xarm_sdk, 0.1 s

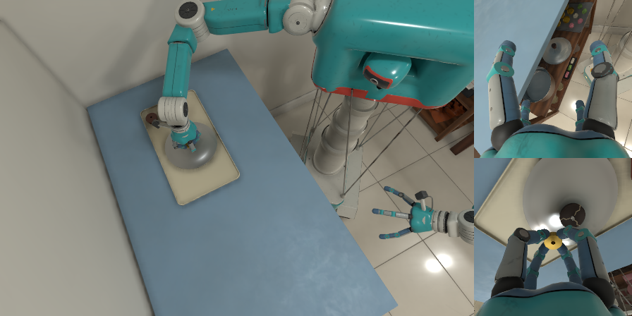R 361 -565 94, -1 0 -100, -72 69 0, 19, tips 0 -16 122, 17 0 122, 0 16 122, -16 0 122. L 438 94 68, -14 -78 -61, -95 -7 31, 126, tips 0 73 123, 73 0 123, 0 -73 123, -73 0 123. Base. Camera 749 -242 965, -39 -16 -91, -25 97 -6
right.set_servo_cartesian([360.9, -565.3, 94.3, 179.7, -0.5, -133.8])
right.set_gripper_position(129)
right.move_thumb(0.0, -16.2, 121.9)
right.move_index(16.6, 0.0, 121.5)
right.move_middle(0.0, 16.3, 122.4)
right.move_ring(-15.8, 0.0, 122.2)
left.set_servo_cartesian([438.2, 94.4, 67.5, 152.9, -46.9, -65.2])
left.set_gripper_position(850)
left.move_thumb(0.0, 72.7, 123.1)
left.move_index(72.8, 0.0, 123.1)
left.move_middle(0.0, -72.8, 123.1)
left.move_ring(-72.8, 0.0, 123.1)
base.move(0.0, 0.0, 0.0)

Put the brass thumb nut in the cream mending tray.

right.set_servo_cartesian([399.6, -540.0, 82.9, 180.1, -0.3, -140.3])
right.set_gripper_position(25)
right.move_thumb(0.0, 3.3, 110.5)
right.move_index(-10.6, 1.0, 103.3)
right.move_middle(-2.0, -14.7, 100.4)
right.move_ring(14.3, 1.0, 101.1)
left.set_servo_cartesian([438.1, 94.5, 67.5, 152.9, -46.9, -65.3])
